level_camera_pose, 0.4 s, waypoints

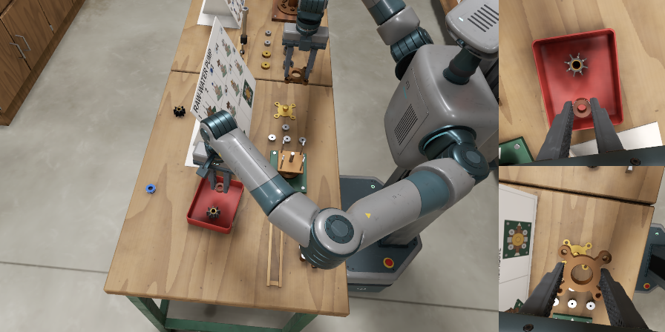R 200 772 887, 0 100 0, 100 0 -8, 56. L -35 876 512, 0 100 0, -97 0 26, 27. Base. Camera 944, 5 83 55, 100 -6 0
R550693472500600500600500492056 L491719378500600500403500526027 B500500500

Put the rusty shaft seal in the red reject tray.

R550693472500600500600500492046 L491721378500600500403500526000
